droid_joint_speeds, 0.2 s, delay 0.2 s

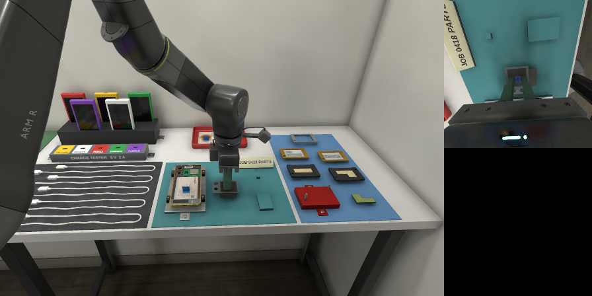R joints 28 48 82 0 50 56, 499 -305 26, 0 0 -100, -99 -11 0, 17. Torso joints 467. Base. Camera -37 -327 472, 84 6 -53, 7 -100 1

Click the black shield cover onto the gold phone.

[0.00, 0.00, -0.01, 0.00, 0.01, 0.00, 0.84, 0.000, 0.000, 0.000, 0.00]
